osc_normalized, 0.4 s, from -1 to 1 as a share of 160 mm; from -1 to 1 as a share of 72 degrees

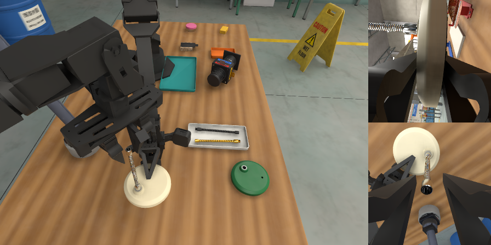R 262 -143 262, -3 -4 -100, -46 -89 5, 28. L 273 -105 105, 33 -94 6, 0 -6 -100, 17. Camera 408 -330 585, -15 65 -75, 97 24 1

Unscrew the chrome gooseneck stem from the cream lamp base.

[-0.003, -0.007, 0.000, -0.026, -0.029, -0.716, 0.15, 0.000, 0.000, 0.000, 0.000, 0.000, 0.000, 0.63]
